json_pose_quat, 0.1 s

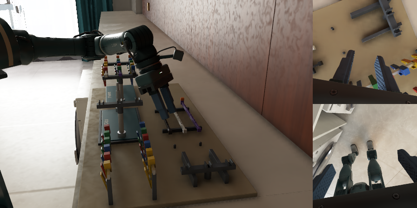R 395 -133 258, 0 0 -100, 0 -100 0, 110. L 461 447 152, 41 4 -91, 13 -99 1, 37. Base. Camera 878 -189 481, -54 75 -37, 82 58 -2
{"right": {"position": [0.395, -0.133, 0.258], "rotation": [0.000, -1.000, 0.001, 0.000], "gripper": 0.110}, "left": {"position": [0.461, 0.447, 0.152], "rotation": [0.008, -0.975, -0.066, -0.210], "gripper": 0.037}, "base": [0.000, 0.000, 0.000]}

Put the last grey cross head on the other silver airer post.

{"left": {"position": [0.494, 0.439, 0.146], "rotation": [0.018, -0.977, -0.144, -0.158]}}
